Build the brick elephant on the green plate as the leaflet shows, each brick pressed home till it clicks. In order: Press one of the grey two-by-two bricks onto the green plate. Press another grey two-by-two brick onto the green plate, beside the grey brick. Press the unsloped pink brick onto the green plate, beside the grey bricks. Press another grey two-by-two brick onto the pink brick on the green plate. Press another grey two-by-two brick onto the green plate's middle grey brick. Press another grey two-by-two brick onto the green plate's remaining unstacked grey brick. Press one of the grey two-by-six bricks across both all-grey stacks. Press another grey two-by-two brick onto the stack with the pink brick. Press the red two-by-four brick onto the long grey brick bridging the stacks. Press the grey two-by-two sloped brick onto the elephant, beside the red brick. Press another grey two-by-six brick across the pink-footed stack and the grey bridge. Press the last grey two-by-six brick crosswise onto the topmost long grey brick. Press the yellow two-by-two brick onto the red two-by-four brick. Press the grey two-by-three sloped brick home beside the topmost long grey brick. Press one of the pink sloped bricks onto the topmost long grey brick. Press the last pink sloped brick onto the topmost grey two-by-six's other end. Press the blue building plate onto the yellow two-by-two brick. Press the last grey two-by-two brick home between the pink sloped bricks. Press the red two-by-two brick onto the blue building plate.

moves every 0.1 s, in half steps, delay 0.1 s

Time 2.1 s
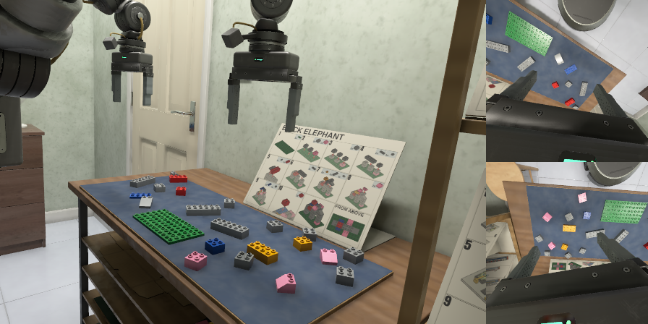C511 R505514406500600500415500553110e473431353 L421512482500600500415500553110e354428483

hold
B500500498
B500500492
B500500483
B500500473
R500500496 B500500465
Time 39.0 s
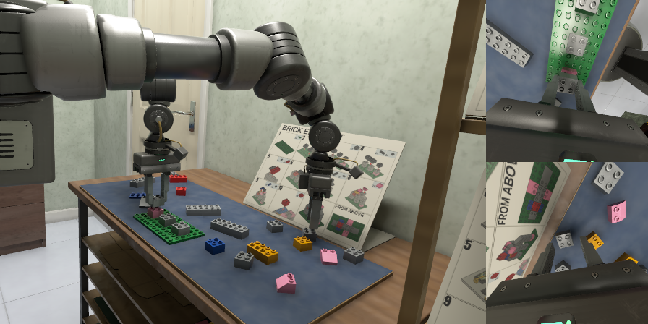C511 R545574446499600500489500401050e509485399 L445573462500600500425500433031e421477511

hold
hold
R501500498
hold
hold
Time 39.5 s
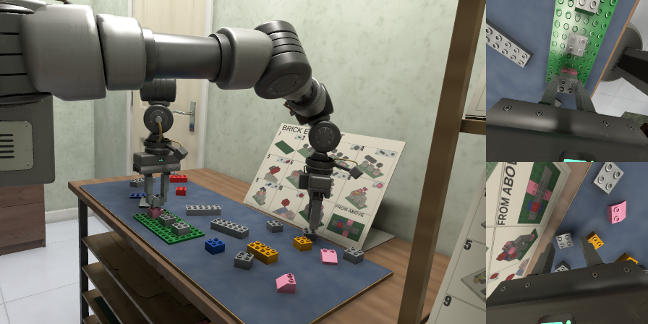C511 R545574446500600500489500401050e509485399 L445573462500600500425500433031e421477511

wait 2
R497512507498494499500 L499502497500502500500
R496524511498490499500 L498504495
R494530509 L500508496
R499528504 L501508498
R500522500 L500508500
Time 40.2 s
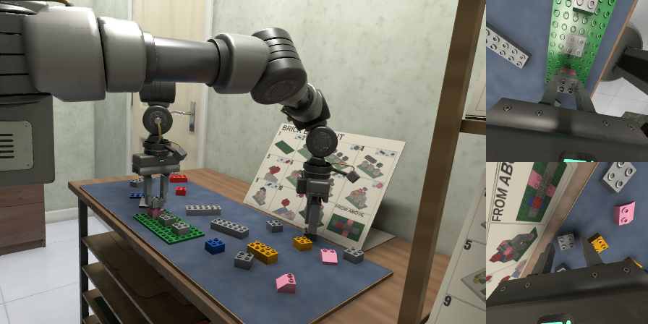C511 R544578448500600499494499400050e508488401 L445574461500600500425500434031e422478511

R500516500502500501460 L498510499
R498510499502500501460 L498512499
R500506500500500500460 L498514499
R502502501500500500467 L498518499
L498522499
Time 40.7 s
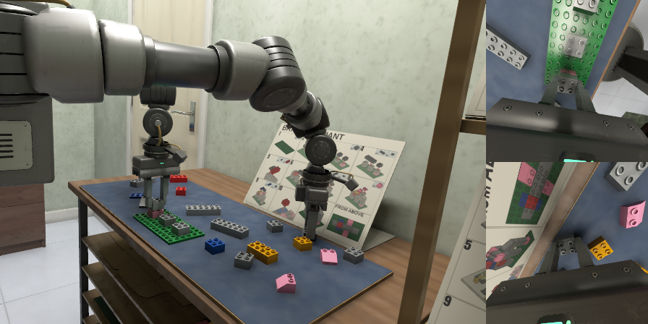C511 R544582448500600500494500400031e508491402 L445575461500600501425501434031e422479510

hold
hold
R496482500500494500500 L500508500
R487464501500488500500 L501504498500500500510
R459460501500482500500 L501502498
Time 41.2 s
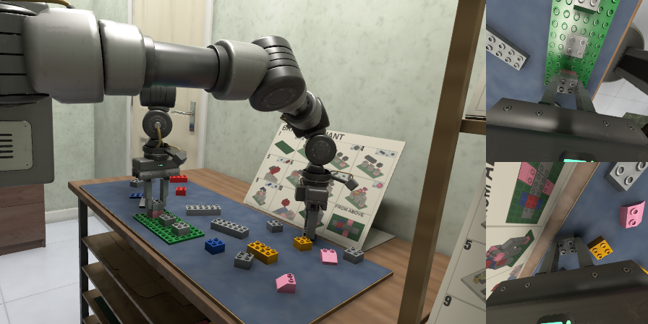C511 R544581448500600500495500400031e508490401 L445576461501600500425501434031e422480511

R425468500500476500500 L501500498
R400476501500474500500 L498496499
R392484502499474502500 L498492499
R387490502499474502500 L500482500
R387492502499474502500 L500470504500498500500
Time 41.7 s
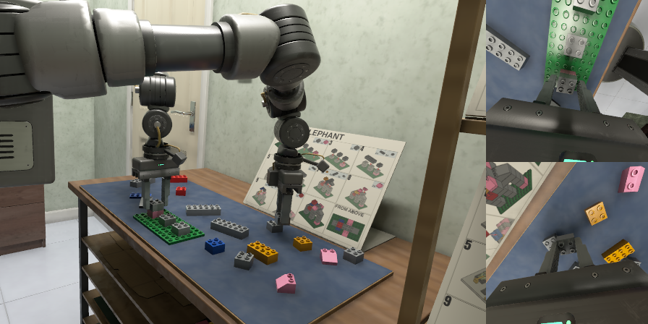C511 R523573448500600501517500401031e511479393 L445576461501600501425501434041e422479510

R387492502499474502500 L503460520500484500500e481462514
R385492501499474502500 L504452543500466500509
R385492501499476502500 L508464570498448499500
R384492503499476502500e476486538 L512480589498436499500
R386492504498474499500 L512490600499430502500
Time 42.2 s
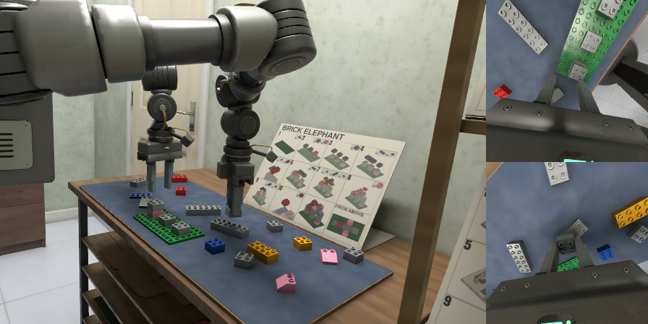C511 R493571449500600501540501408031e509476396 L446566470501600500442501418044e415471517

R389492503498474499500 L513494598500430500500
R392494502499474502500 L512502589500430500500
R403498500499476502500 L510508573500434500500
R420508500499480502500 L506516550500442500500e483508517
R444514501499484502500 L503518525502458501500e498492499
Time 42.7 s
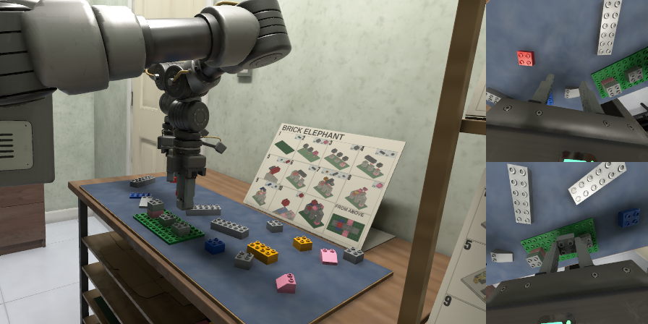C511 R463569449500600500561500420031e500473409 L449565494500600499505499400050e403474529

R468516500 L503512510502478501500e505490493
R487514499
R496508500
hold
hold
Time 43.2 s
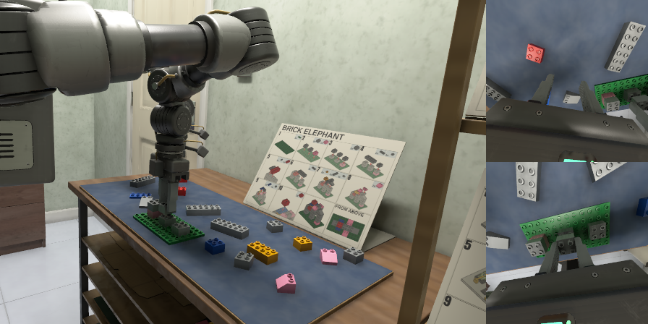C511 R455573449499600500566500425031e497476414 L449568498500600500524500403050e403473528

hold
hold
R501500498
hold
hold
hold
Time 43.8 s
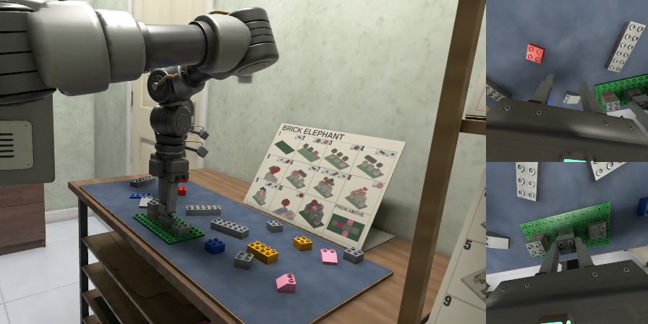C511 R455573449499600500566500425031e497476414 L449568498500600500524500403050e403473528

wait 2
R503502499500498500500
R503506499
R502508501
R500508500
R500510500
R500510500
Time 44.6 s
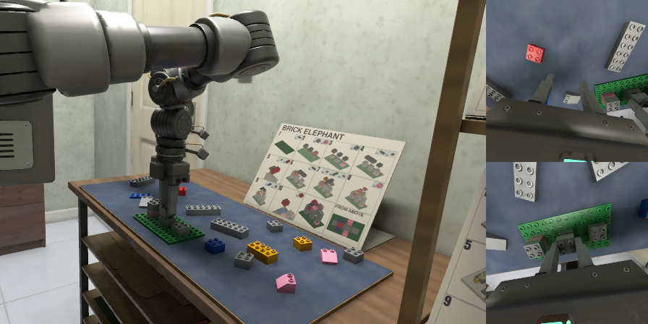C511 R455574449499600499567500426031e497478414 L449568498500600500524500403050e403473528

R500510500
R500512500
R500516500
R500516500
hold
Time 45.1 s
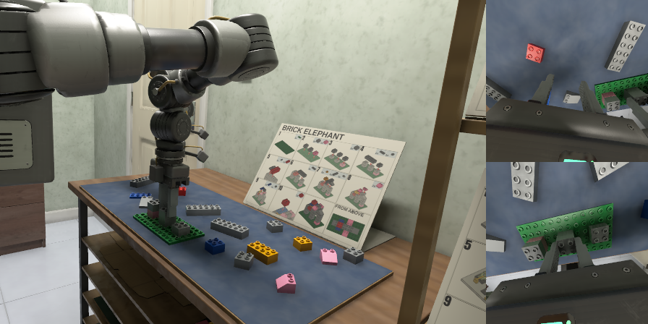C511 R455576449500600500567500426031e497479415 L449568498500600500524500403050e403473528

hold
R500508500
R500504500500500500510
R500502500
R500500500
R500498500
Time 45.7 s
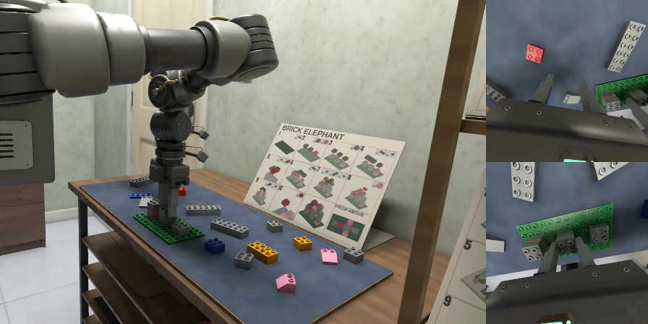C511 R455576449500600500567500426040e497479415 L449568498500600500524500403050e403473528

R500492500
R500482500
R503470497500498500500
R517462483500494500500e513462473
R535460467500490500509e525460454
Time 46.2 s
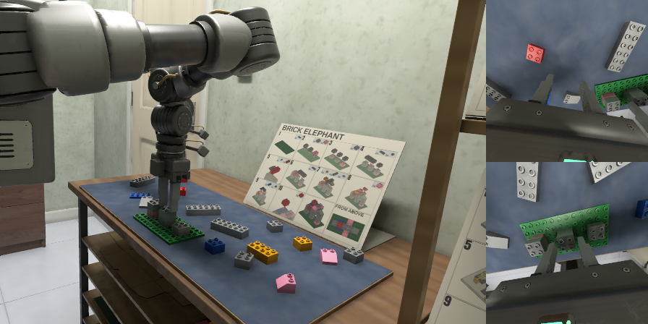C511 R456571449500600500568500426041e497476414 L449568498500600500524500403050e403473528

R560474447500484500500e543474431
R577492432499478502500e555490412
R584504426499478502500e553498405
R584506426500478500500
R582506425501476498500
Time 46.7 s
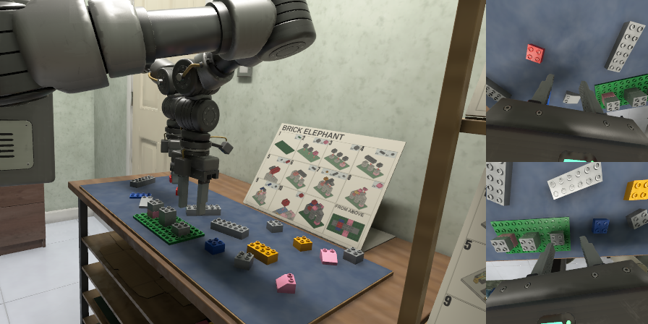C511 R474567433499600500579501439050e509470394 L450568498500600500524500403050e403473528

R582506425501476498500
R581506427500478500500
R577508432500478500500e519506404
R567510441498478499500e512504421
R554514452498478499500e507506438
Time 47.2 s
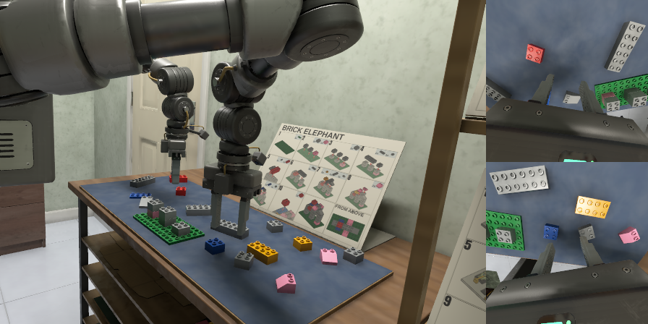C511 R496569413499600500591501458050e518472366 L450568498500600500524500403050e403473528

R537518467501482498500
R523518479501486498500
R513514488
R504510495
R500506500
